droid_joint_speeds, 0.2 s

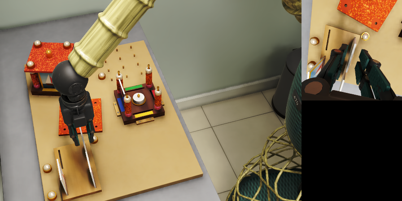R joints 135 -8 15 88 -7 -47 100, 809 -7 128, 0 0 -100, -98 -19 0, 28. Torso joints 596. Camera 691 693 1077, -7 -64 -76, -99 11 0

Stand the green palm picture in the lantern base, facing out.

[-0.08, -0.03, -0.03, 0.02, 0.01, 0.10, 0.00, 0.75, 0.001]
